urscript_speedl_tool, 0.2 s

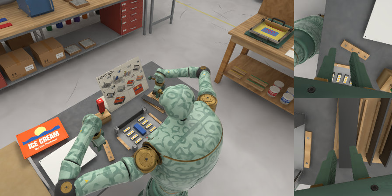R 146 1168 1124, -1 100 0, 35 1 94, 24. L -209 997 564, 0 100 -1, -70 0 71, 25. Base. Camera 1305, 4 73 68, 100 -5 0

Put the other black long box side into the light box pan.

speedl(in_tool([0.019, 0.037, 0.170, 0.00, 0.00, 0.61]), a=5) # right
rq_move(142) # right
speedl(in_tool([0.000, 0.000, 0.000, 0.00, 0.00, 0.00]), a=5) # left
rq_move(197) # left
set_base([0.000, 0.000, 0.00])
